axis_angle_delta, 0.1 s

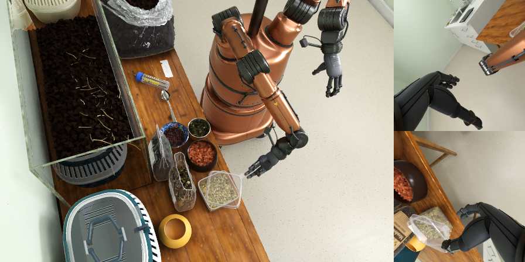R 600 -297 71, 24 -97 -7, 0 7 -100, 61, tips 12 3 104, 20 77 105, 5 78 105, -9 34 55. L 462 -14 330, 0 0 -100, -100 0 0, 81, tips 13 10 103, 18 -89 104, 3 -89 105, -11 -90 102. Camera 929 -712 1180, -44 23 -87, 35 93 7

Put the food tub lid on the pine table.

right position: 0.3 -1.5 -0.1; rotation: -0.04 -0.72 0.69 0.1; gripper: 4.0; thumb: 0.0 1.3 0.0; index: 0.0 -1.2 0.0; middle: 0.0 -1.3 0.0; ring: 0.0 0.0 0.0
left position: 0.0 0.0 0.0
